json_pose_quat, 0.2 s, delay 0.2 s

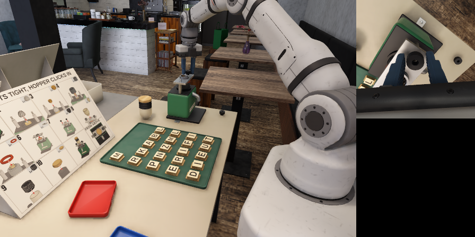R 636 -401 199, 1 -1 -100, -58 -82 0, 32. Base. Camera 107 525 500, 47 -75 -46, -84 -54 2
{"arm": {"position": [0.636, -0.401, 0.199], "rotation": [0.004, 0.953, -0.303, 0.004], "gripper": 0.032}, "base": [0.000, 0.000, 0.000]}

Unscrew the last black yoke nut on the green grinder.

{"arm": {"rotation": [0.002, 0.713, -0.701, 0.004]}}
